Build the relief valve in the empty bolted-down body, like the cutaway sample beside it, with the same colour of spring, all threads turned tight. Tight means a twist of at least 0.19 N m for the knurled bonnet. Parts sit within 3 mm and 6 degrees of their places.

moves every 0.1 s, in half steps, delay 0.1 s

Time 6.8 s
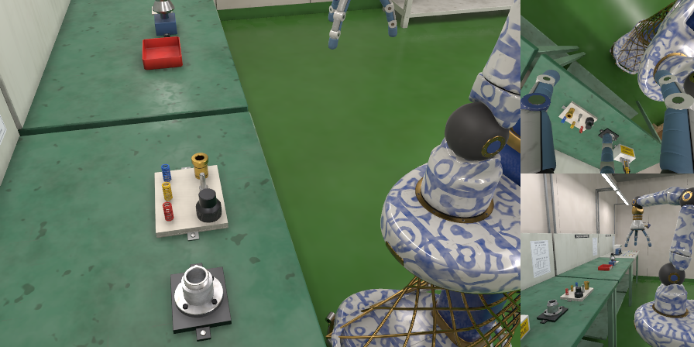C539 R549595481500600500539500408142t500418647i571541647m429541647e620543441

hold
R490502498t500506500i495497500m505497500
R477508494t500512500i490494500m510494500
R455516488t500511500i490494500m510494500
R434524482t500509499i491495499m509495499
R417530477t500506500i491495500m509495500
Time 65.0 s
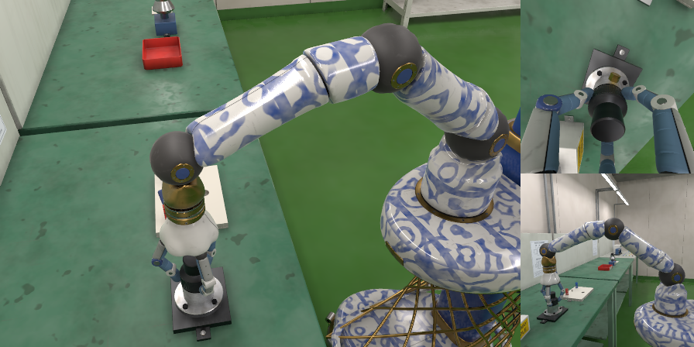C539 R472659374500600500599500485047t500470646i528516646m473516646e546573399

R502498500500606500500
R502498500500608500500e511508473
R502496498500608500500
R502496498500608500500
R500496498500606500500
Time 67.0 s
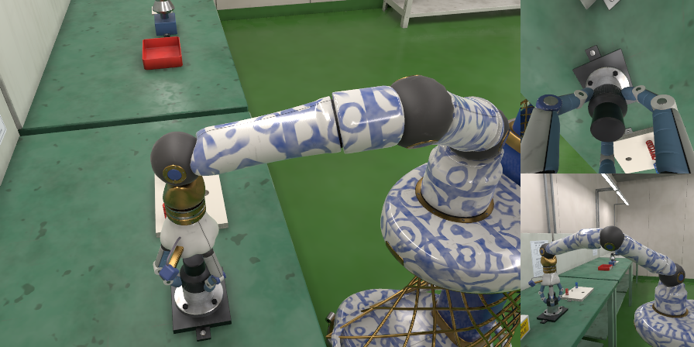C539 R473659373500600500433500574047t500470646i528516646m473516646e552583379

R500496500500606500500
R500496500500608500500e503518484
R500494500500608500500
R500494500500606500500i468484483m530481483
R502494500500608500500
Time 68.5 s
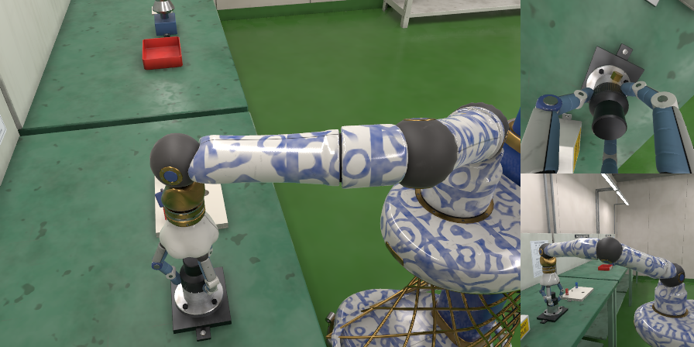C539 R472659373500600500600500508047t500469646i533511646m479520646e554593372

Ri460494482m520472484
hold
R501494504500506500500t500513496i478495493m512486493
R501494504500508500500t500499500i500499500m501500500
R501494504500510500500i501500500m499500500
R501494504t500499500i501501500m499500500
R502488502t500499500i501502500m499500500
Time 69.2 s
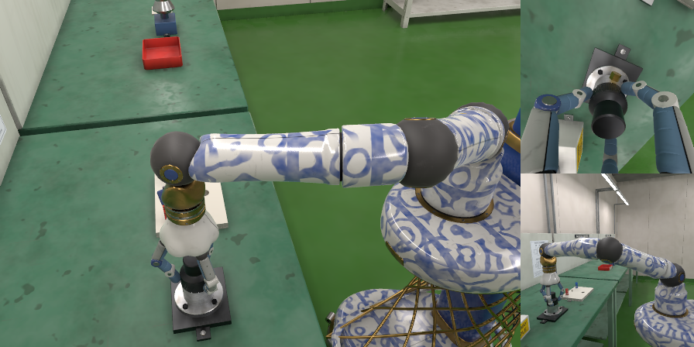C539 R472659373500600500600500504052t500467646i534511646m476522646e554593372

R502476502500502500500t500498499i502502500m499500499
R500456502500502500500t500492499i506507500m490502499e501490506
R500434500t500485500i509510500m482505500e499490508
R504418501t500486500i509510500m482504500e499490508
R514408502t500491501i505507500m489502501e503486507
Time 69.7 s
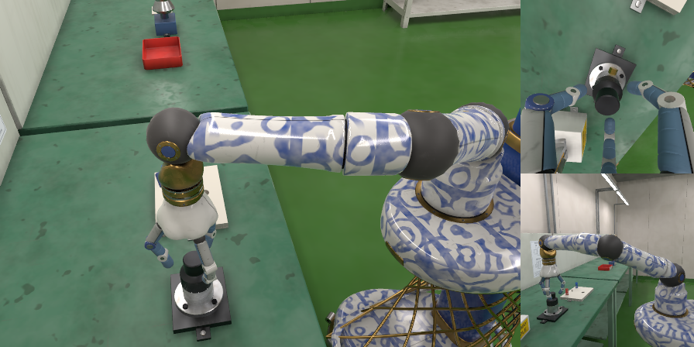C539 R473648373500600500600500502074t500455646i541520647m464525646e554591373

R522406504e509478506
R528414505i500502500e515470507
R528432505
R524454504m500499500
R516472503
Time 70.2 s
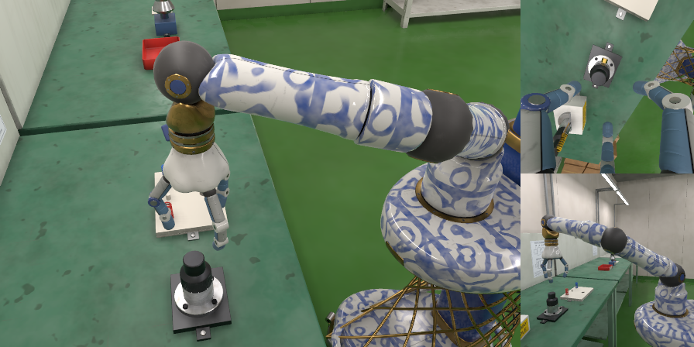C539 R479626375499600500600501503085t500449647i544525647m457526647e557584374

R506488503
hold
R500500500
hold
hold
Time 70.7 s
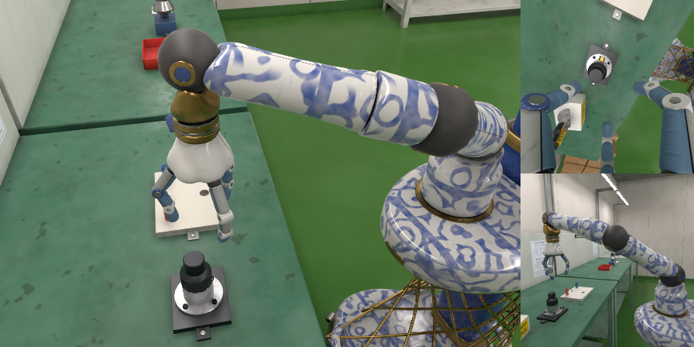C539 R480624375500600500600500503085t500449647i544525647m456525647e558582375

hold
hold
hold
hold
hold
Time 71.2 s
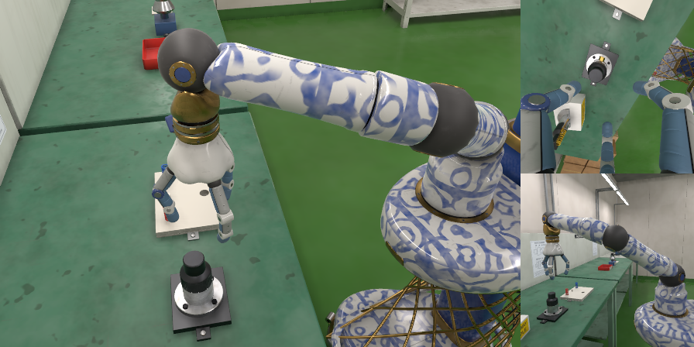C539 R480624375500600500600500503085t500449647i544525647m456525647e558582375

done
